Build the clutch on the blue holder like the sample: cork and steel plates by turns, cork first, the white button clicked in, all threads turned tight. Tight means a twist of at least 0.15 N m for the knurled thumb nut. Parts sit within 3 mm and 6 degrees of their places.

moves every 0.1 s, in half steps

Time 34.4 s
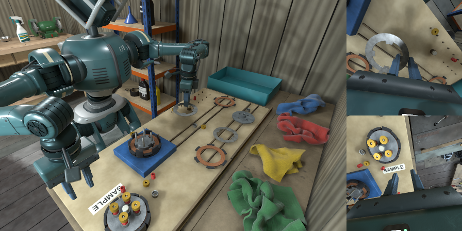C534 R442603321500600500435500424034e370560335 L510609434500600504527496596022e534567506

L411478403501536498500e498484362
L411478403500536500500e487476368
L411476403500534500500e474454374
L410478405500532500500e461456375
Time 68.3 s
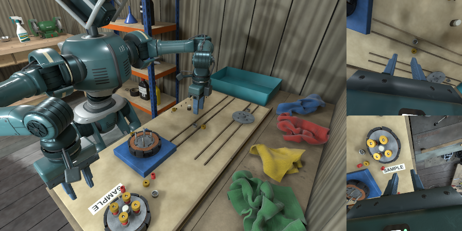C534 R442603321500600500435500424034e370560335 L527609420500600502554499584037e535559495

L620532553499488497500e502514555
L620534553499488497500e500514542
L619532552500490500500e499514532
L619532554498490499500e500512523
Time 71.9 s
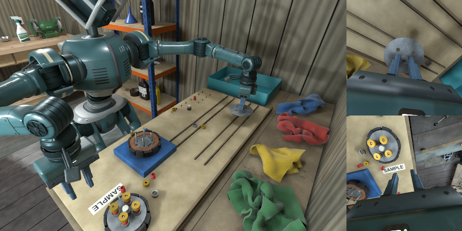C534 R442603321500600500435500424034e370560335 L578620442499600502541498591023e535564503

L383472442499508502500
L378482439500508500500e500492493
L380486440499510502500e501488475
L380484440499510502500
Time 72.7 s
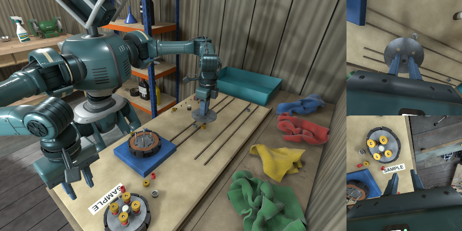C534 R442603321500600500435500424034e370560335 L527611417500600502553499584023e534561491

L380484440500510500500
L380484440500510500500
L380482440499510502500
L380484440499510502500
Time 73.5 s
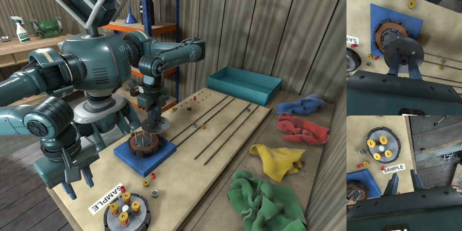C534 R442603321500600500435500424034e370560335 L478605393500600502564498577023e520555454

L437524469497502501500
L468522483
hold
L500500500
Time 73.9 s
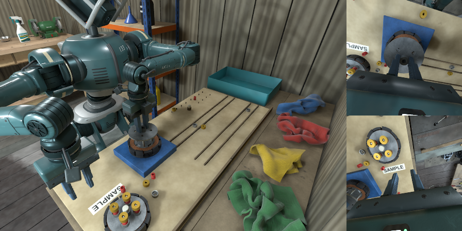C534 R442603321500600500435500424034e370560335 L469608388500600501565499576023e515556448

hold
hold
L502502501503502499500
L503506502
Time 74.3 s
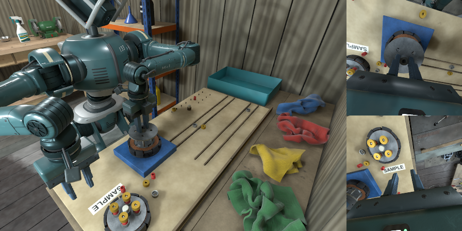C534 R442603321500600500435500424034e370560335 L469608389500600502566498576023e515557448

L502512504
L501516503
L500520500
L500524500
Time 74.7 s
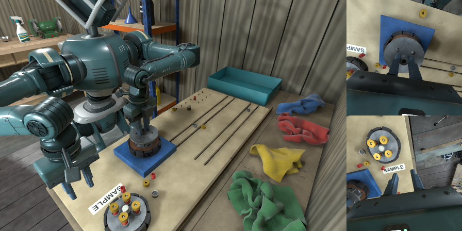C534 R442603321500600500435500424034e370560335 L469612389500600502566498575023e515558448

L500526500
L502526501
L502528501
L502526501
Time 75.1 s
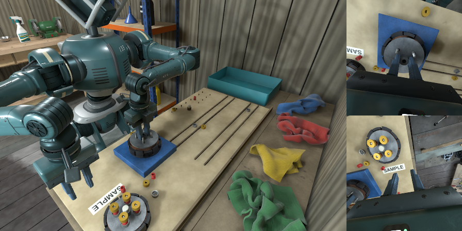C534 R442603321500600500435500424034e370560335 L469618389500600502566498575023e516561448

L502518501
L502510501
hold
hold
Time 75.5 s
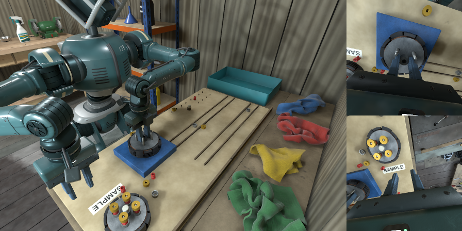C534 R442603321500600500435500424034e370560335 L469619389500600502566498576023e516563447

L503502502502502501510
L503502502502502501509
L502502501
hold
L498494499
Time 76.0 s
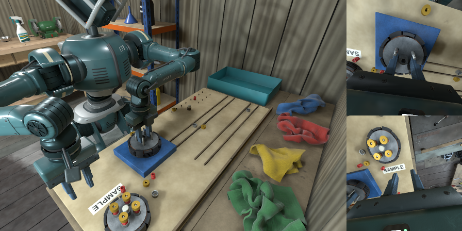C534 R442603321500600500435500424034e370560335 L470620389500600503566498575033e516563448

L498458499
L501418503
L512398522e512442522
L528408546
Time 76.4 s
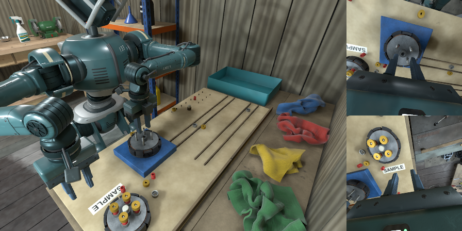C534 R442603321500600500435500424034e370560335 L470606391500600503566498575032e516556449

L547454576
L559504599
L566534611
L566540611500500500500
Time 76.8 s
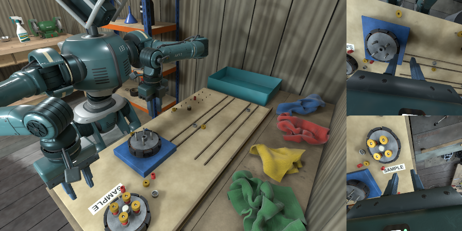C534 R442603321500600500435500424034e370560335 L482603409500600502566498575032e528555467

L565542612
L566542614500500500500e534524640
L566540614e521520649
L566540611
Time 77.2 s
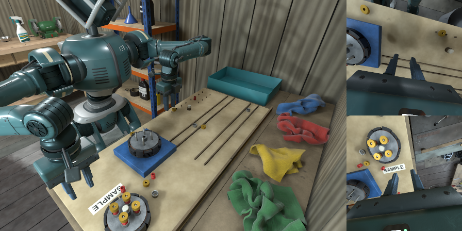C534 R442603321500600500435500424034e370560335 L495611432500600501566499575032e535560496

L566540611500500500500
L567538609
L569538610
L565540608
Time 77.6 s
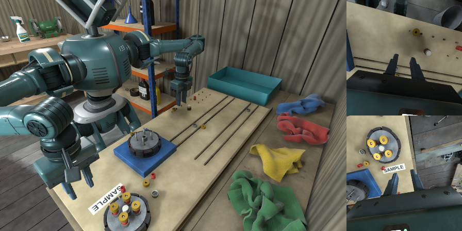C534 R442603321500600500435500424034e370560335 L507618452499600500566500575032e529565527

L552540591
L539538566
L523524535
L509510512
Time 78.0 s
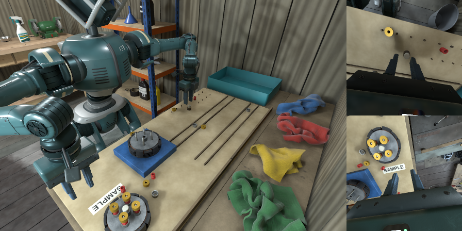C534 R442603321500600500435500424034e370560335 L517626469499600501566500575032e520566544

hold
hold
L506512501
L510522504
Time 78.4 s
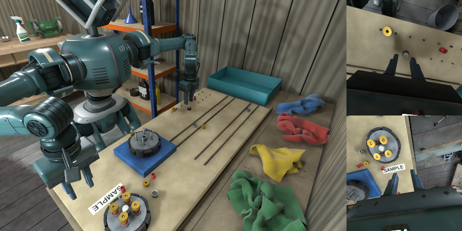C534 R442603321500600500435500424034e370560335 L518627469499600501566500575032e520566544

L507530504
L502530501
L500522500
L500510500
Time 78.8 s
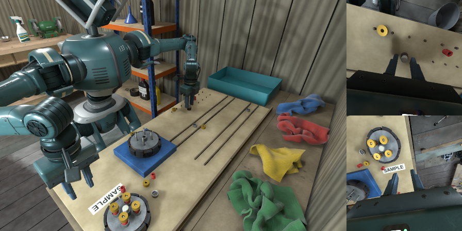C534 R442603321500600500435500424034e370560335 L519633470499600501566500575032e520568544

L500504500
hold
hold
L500500500500500500468
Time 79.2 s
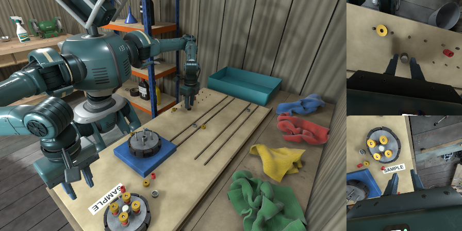C534 R442603321500600500435500424034e370560335 L519634470499600501566500575032e520568544

hold
hold
hold
hold
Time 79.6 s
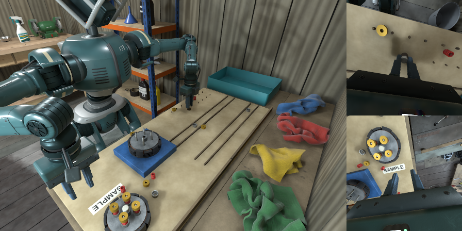C534 R442603321500600500435500424034e370560335 L519634470499600501566500575016e520568544

hold
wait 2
L499458497
L495420492
L480400467e522478471
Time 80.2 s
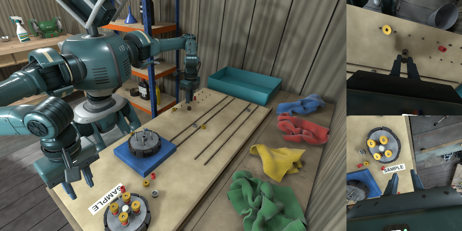C534 R442603321500600500435500424034e370560335 L518623469500600501566500575016e520566544

Re500500500 L462408439e541476434
L448430412e556474398
Re497500501 L438454399
L432464393
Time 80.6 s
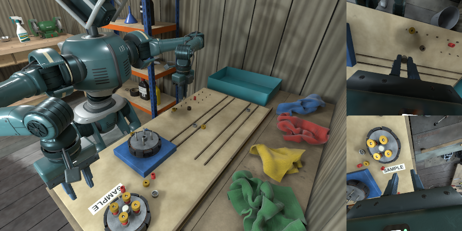C534 R442603321500600500435500424034e370561335 L507610451500600502566499575016e530561525

L431466390499498502500
L431468390
L433468391
L433466391
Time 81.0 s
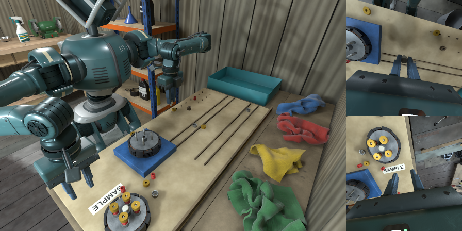C534 R442603321500600500435500424034e370560335 L493603428500600502565499576016e534556494

L433466391
L433466391
L433466391
L434468389e441472389
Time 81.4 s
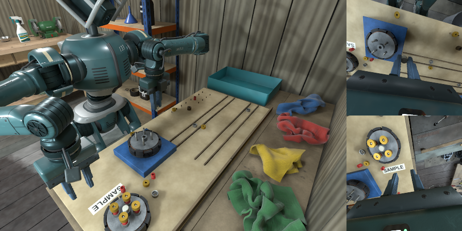C534 R442603321500600500435500424034e370560335 L479596406500600502565499576016e527551467

L437478393e435476399
L448522412
L464566436
L483588466
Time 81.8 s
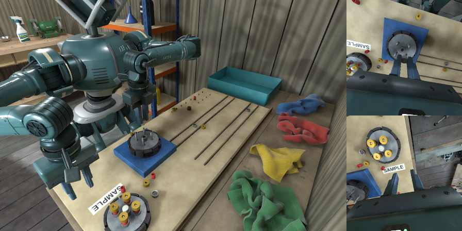C534 R442603321500600500435500424034e370560335 L469602389500600502565499576016e516551449

L496580488
L500550500
L502520501
hold
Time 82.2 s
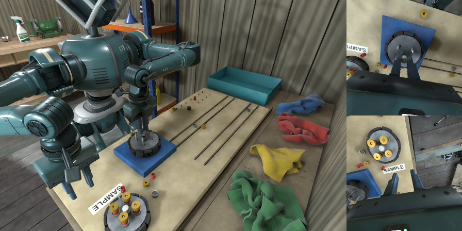C534 R442603321500600500435500424034e370560335 L469611389499600501565500576016e516557448

L502500501
hold
hold
L500506500
L500514500
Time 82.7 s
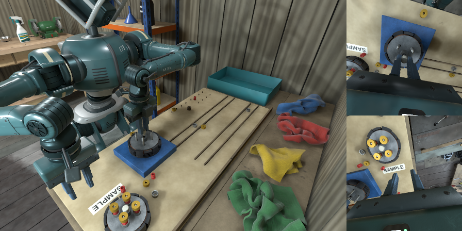C534 R442603321500600500435500424034e370560335 L469611389499600501565500576016e516557448

L500518500
L500516500
L500512500
L499508502
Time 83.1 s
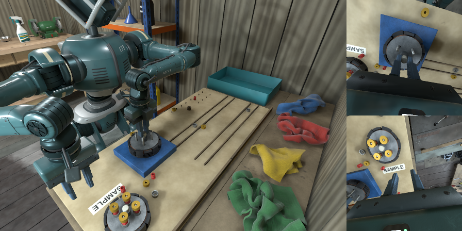C534 R442603321500600500435500424034e370560335 L469614389499600501565500576016e516559448

hold
hold
L500516500
L500526500
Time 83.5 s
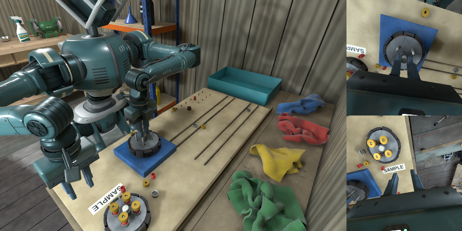C534 R442603321500600500435500424034e370560335 L469614389500600500565500576016e516559448

L500526500
L500526500
L500524500
L502526501
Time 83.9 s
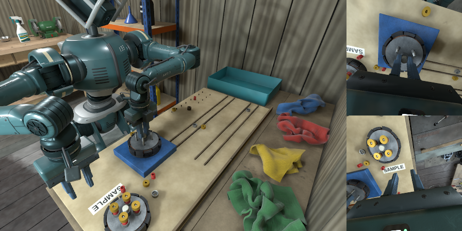C534 R442603321500600500435500424034e370560335 L469616389500600500565500576016e516560448

L502528501
L502526501
L500518500
L500510500e500500500
L500502500e498492499
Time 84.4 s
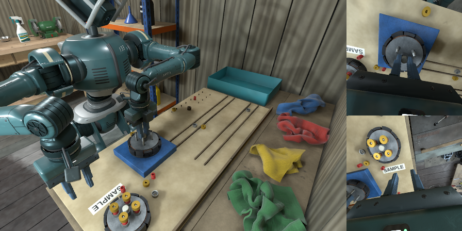C534 R442603321500600500435500424034e370560335 L469616389500600500565500576016e516560448

L500496500
L500494500
hold
hold
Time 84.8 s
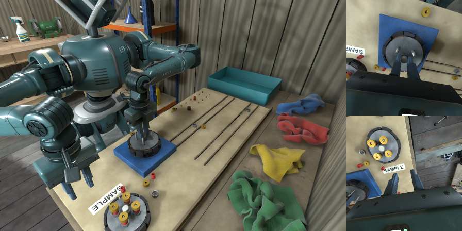C534 R442603321500600500435500424034e370561335 L469616389499600501565500576016e516559448

hold
L500504500
L500506500500500500510
hold
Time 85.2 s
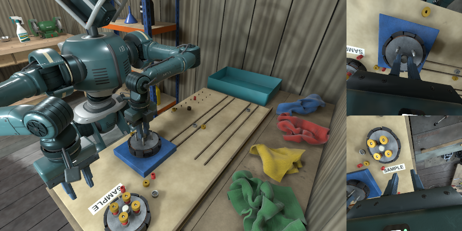C534 R442603321500600500435500424034e370561335 L469616389499600501565500576018e516559448

hold
hold
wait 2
L502464504
L513430510500500500507
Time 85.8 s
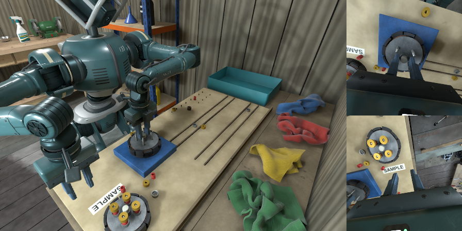C534 R442603321500600500435500424034e370561335 L469614389499600501565499576026e516558448

L541438532
L570474557
L592512573
L595534575e558516601
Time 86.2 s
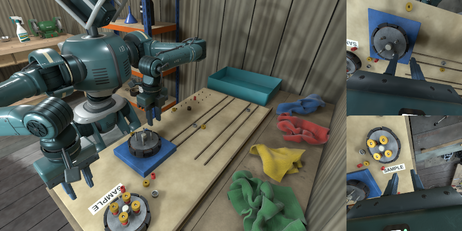C534 R442603321500600500435500424034e370561335 L479606397499600501565500576032e525556461

L594544576
L594544576
L595546575
L595546575
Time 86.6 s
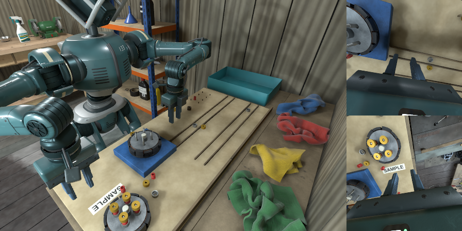C534 R442603321500600500435500424034e370560335 L501616414499600501565500576033e533561483

L593544574
L590546572e506516593
L572548558e501512575
L552544541
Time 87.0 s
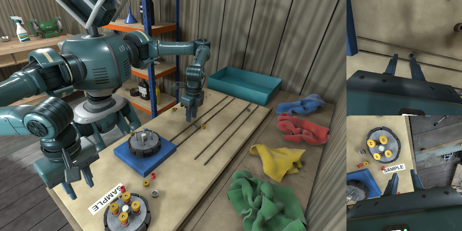C534 R442603321500600500435500424034e370560335 L519626429499600501565500576033e535565502

L527528521
hold
hold
hold
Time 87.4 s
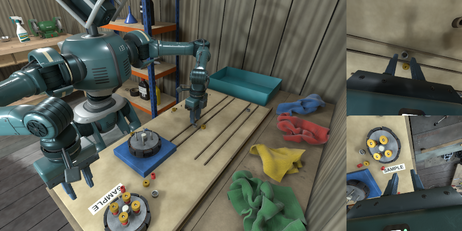C534 R442603321500600500435500424034e370560335 L523629431499600501565500576033e535566505

hold
hold
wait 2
L500518500
L503534499
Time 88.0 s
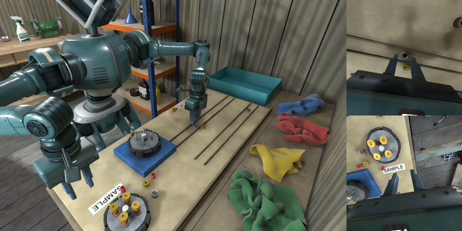C534 R442603321500600500435500424034e370560335 L523632431499600501565500576033e535567505

L502540501
L502532501
L502520501
L500510500
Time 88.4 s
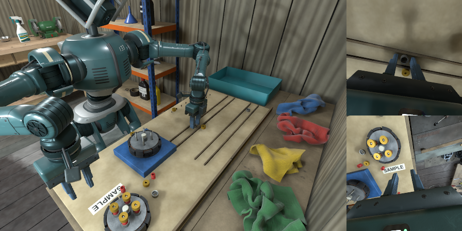C534 R442603321500600500435500424034e370560335 L523637431499600501565500576033e534570505

hold
hold
hold
L500500500500500500467
hold
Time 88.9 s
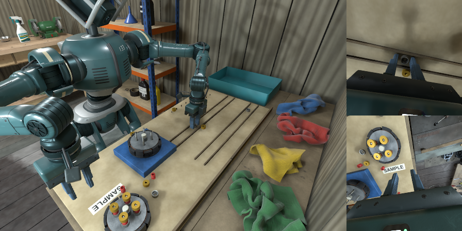C534 R442603321500600500435500424034e370560335 L523637431499600501565500576032e534570505

hold
hold
hold
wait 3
L500462500
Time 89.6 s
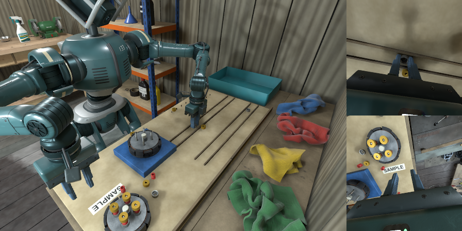C534 R442603321500600500435500424034e370560335 L523637431499600501565500576020e534570505

L496424495
L475402483500508500500
Re500502500 L450408467500520500500e502456459
L425430450500532500500
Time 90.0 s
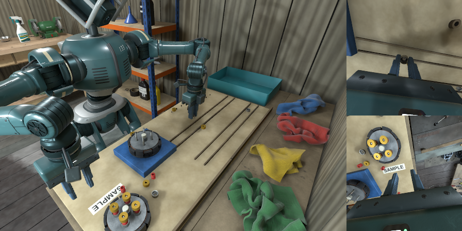C534 R442603321500600500435500424034e370560335 L518620428499600501570500571020e535563501

L407454438500540500500
L395472433500546500500
L395474431499550502500
L395474431499550502500e472480393
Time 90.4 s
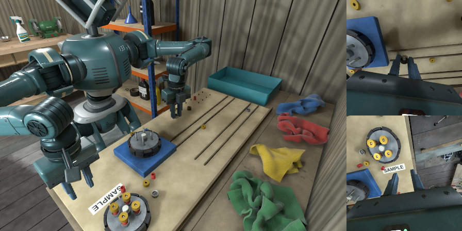C534 R442603321500600500435500424034e370560335 L500613417500600501587500550020e533559481

L396474432499548502500
L395476433499546502500
L402480435499540502500
L419498448500528500500
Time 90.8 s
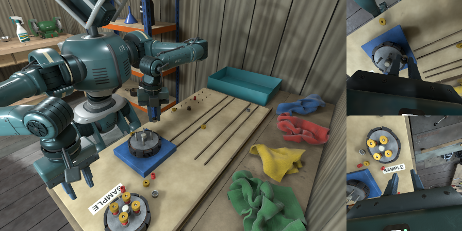C534 R442603321500600500435500424034e370561335 L477608401499600502599501515020e524556460

L441516462500516500500
L469518478499508502500
hold
hold
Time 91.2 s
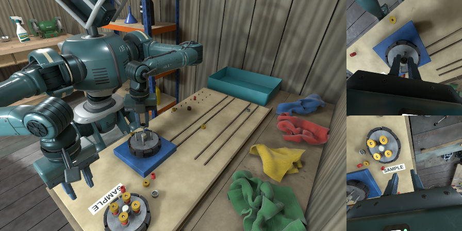C534 R442603321500600500435500424034e370561335 L468610396499600502600501507020e519558452

L502500501
hold
hold
hold
L502500501
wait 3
L499504502499500497500
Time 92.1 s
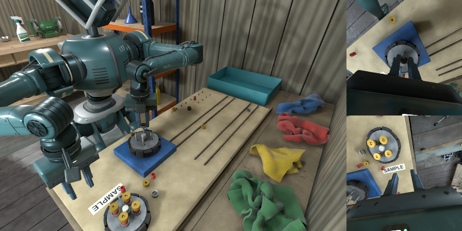C534 R442603321500600500435500424034e370561335 L469610396499600501600501507020e519558452

L499510502500500496500
L498514499
L498516499
L500522500
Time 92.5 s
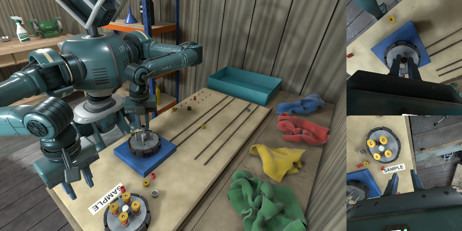C534 R442603321500600500435500424034e370561335 L469612396501600502600499507020e519558451

L500530500
L500536500
L500534500e502510501
L500524500
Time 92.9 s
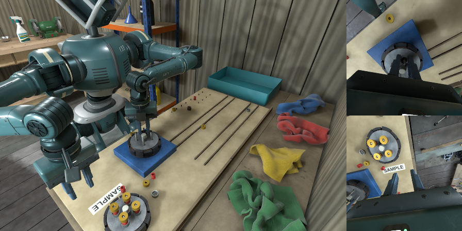C534 R442603321500600500435500424034e370560335 L469618396501600502600499507020e519562451

L500512500
hold
L500504500
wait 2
L500504500500498500510
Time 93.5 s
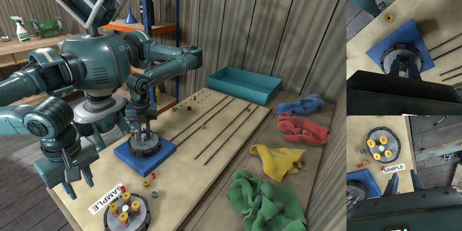C534 R442603321500600500435500424034e370560335 L469620396501600501600499507020e519562451

L500504500500498500508
L500502500500500500500
hold
L500478500
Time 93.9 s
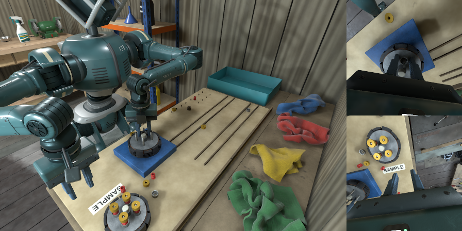C534 R442603321500600500435500424034e370560335 L469621396500600502600499507028e519562451

L500438500
L510406506500498500505
L528394515500496500500
L557420530500492500500
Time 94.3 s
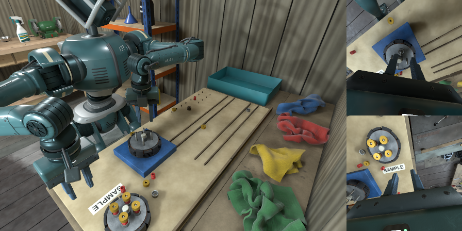C534 R442603321500600500435500424034e370560335 L472602398501600501600499509033e520554454

L587468546500488500500
L608508557502484501500e552506595
L615524561502482501500
L615526561501480498500
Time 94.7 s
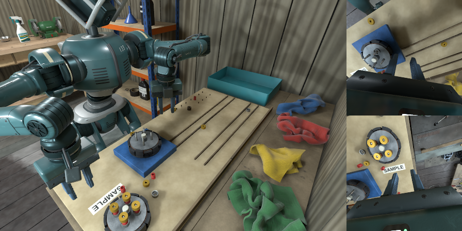C534 R442603321500600500435500424034e370561335 L494603409500600501598500521033e529554472

L615528561501478498500
L615528561501476498500
L613528560500476500500
L614526558501476498500e508512590
